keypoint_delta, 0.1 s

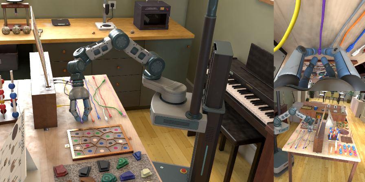R -224 899 1424, 16 87 -46, 87 -35 -35, 23, tips 0 -21 158, 21 0 158, 0 20 157, -21 0 157. Base. Camera 925, 3 45 89, 100 -7 0

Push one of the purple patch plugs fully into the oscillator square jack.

R500500500497501502505498499i500500500m500500500r500500500
